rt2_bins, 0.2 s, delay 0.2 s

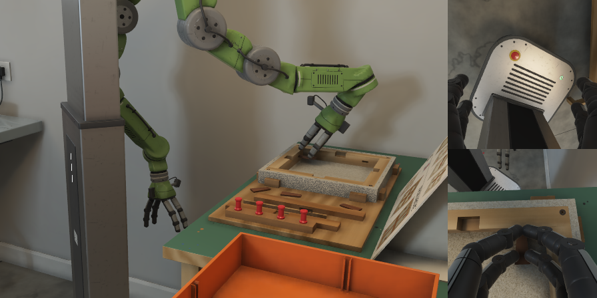R 476 -150 877, -34 41 -85, 77 64 0, 0, tips 18 -6 146, 18 7 146, -18 10 147, -18 -12 147. L 138 153 571, 6 -17 -98, 43 -89 18, 126, tips 18 74 147, 18 -74 147, -18 -74 147, -18 74 147. Base. Camera -395 -1419 1308, 41 87 -28, 91 -42 2

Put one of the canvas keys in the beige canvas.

0 123 134 128 128 128 128 255 128 128 128 128 128 128 128 128 128 128 128 128 128 128 128 128 128 128 0 128 128 128 128 128 128 128 128 128 128 128 128 128 128 128
